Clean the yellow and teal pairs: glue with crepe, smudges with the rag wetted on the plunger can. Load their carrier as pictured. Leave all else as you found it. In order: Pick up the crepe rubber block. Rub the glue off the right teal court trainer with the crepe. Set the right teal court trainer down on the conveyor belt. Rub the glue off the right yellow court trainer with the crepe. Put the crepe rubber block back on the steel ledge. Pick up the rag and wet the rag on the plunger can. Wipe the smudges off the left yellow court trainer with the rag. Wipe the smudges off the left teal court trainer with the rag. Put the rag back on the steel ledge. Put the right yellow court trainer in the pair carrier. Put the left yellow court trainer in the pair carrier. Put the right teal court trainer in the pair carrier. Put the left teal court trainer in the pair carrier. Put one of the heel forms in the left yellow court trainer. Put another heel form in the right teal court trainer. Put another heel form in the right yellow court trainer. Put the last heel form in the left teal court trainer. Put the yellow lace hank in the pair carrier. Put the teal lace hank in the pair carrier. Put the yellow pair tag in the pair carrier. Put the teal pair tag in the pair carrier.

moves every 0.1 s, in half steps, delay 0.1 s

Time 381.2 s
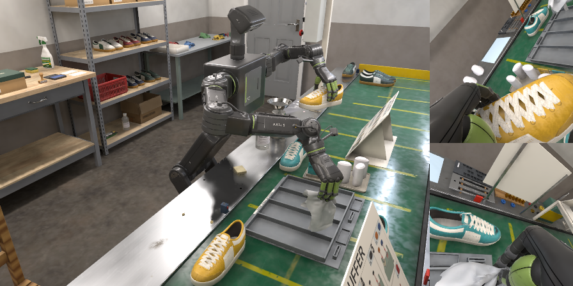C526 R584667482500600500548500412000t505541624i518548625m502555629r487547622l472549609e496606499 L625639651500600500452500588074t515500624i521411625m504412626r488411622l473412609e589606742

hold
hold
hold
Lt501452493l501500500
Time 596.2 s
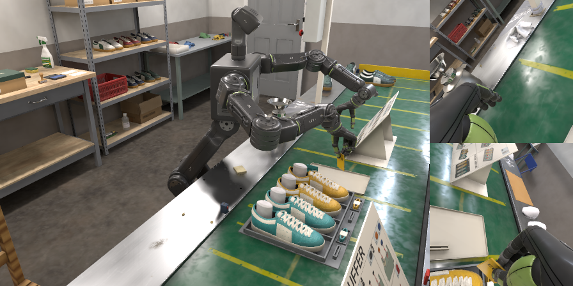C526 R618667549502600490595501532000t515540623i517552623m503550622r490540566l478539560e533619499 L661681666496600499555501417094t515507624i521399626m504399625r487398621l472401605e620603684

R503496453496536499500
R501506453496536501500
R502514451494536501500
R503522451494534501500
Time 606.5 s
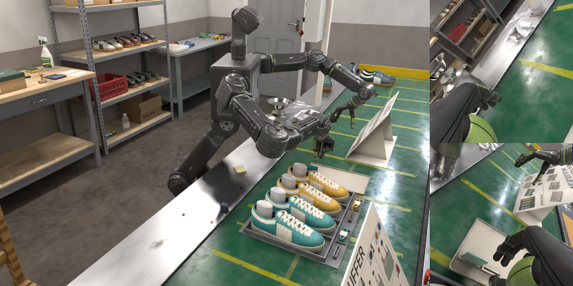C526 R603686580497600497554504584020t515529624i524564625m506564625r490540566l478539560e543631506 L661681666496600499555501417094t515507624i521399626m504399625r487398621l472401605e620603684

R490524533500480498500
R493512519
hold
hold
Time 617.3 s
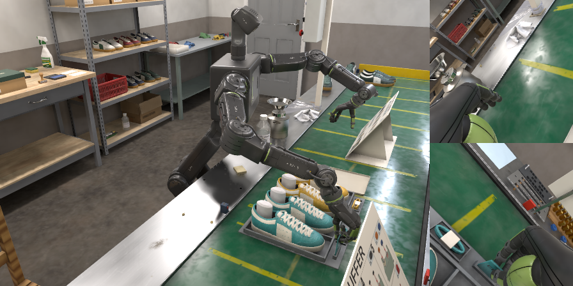C526 R594700468484599498590514460000t515538625i521552624m502549622r490540566l478539560e510620496 L661681666496600499555501417094t515507624i521399626m504399625r487398621l472401605e620603684

R495504497
R498502500500500498500
hold
hold
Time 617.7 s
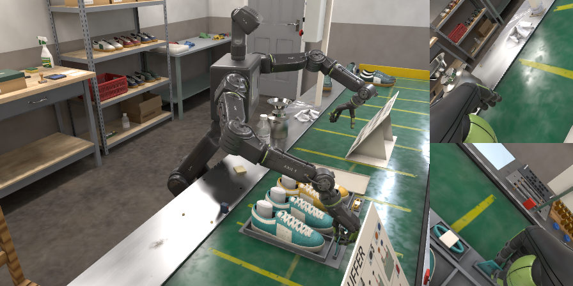C526 R593701467485599500591514460000t515538625i521552624m502549622r490540566l478539560e510621496 L661681666496600499555501417094t515507624i521399626m504399625r487398621l472401605e620603684

Rt501508498i500495498m501501500 L498476501
R497498503t500503499i500498499m501500500 L498450501
Rt500499500i500501500m500501500 L498428501
Rt500497500i500503500m499502500 L497414503
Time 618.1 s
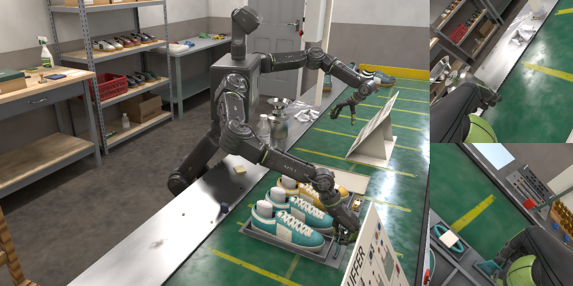C526 R593701467485599500591514460000t516536625i521552624m503550623r490540566l478539560e510620496 L661672666496600499555501416094t515507624i521399626m504399625r487398621l472401605e619598686

R500496502t500495500i500505500m498505500 L499410504
R500492502t499485499i500517501m499517502 L499414504e491456502
R500472502t499488499i501515501m501516502 L497430503e492462498
R500450502i502510501m502512502 L497448503
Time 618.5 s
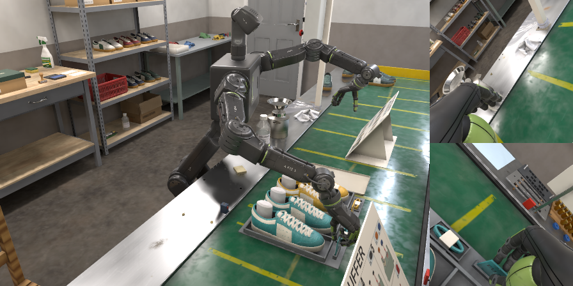C526 R593699467485599500591514460026t515525625i521567625m501565624r490540566l478539560e509620496 L661655666496600499555501416094t515507624i521399626m504399625r487398621l472401605e618589688

R500428502t500498500m503505501 L497472503
R499414504i501501500m503502501
R499410504t500501500m503501500
R499414504m502501500
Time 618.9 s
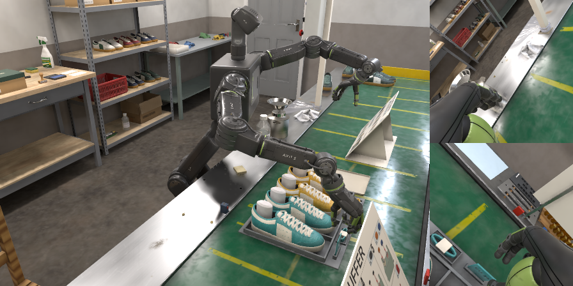C526 R593682467485599500591513460032t515523625i523570625m505570625r490540566l478539560e506615495 L661651666496600499555501416094t515507624i521399626m504399625r487398621l472401605e617587688

R498428501
R498446501 L498498501
R500470502
hold
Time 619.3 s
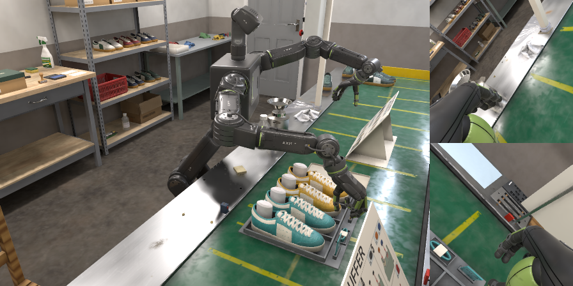C526 R593671467485599500590514460032t515523624i523570625m506570625r490540566l478539560e504613495 L661651666496600499555501416094t515507624i521399626m504399625r487398621l472401605e617587688

hold
hold
hold
hold
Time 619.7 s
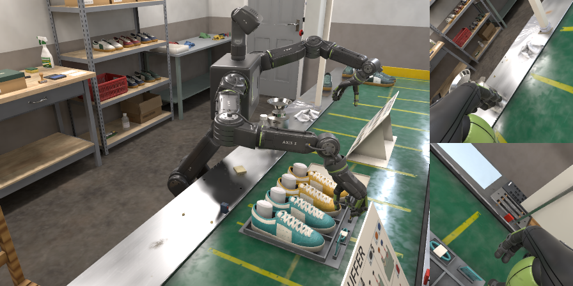C526 R593671467485599500590514460032t515523624i523570625m506570625r490540566l478539560e504613495 L661651666496600499555501416094t515507624i521399626m504399625r487398621l472401605e617587688

hold
hold
hold
hold
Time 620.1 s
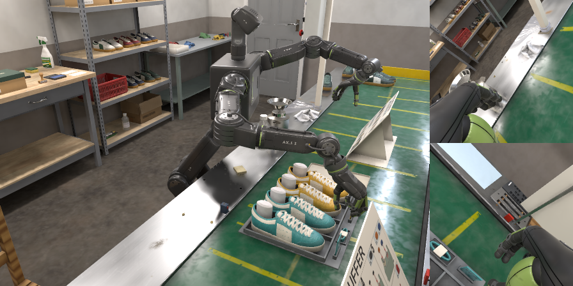C526 R593671467485599500590514460032t515523624i523570625m506570625r490540566l478539560e504613495 L661651666496600499555501416094t515507624i521399626m504399625r487398621l472401605e617587688

done
